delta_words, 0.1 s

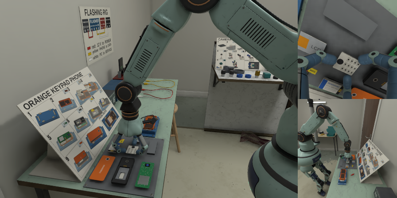R -69 488 600, 0 100 0, -17 0 -98, 46, tips 0 -31 132, 27 16 133, -27 15 133. Base. Camera 496, 0 41 91, 100 1 0

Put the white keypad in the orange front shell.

R right 0 close 15t500505500i494497500m506497500 B500500500
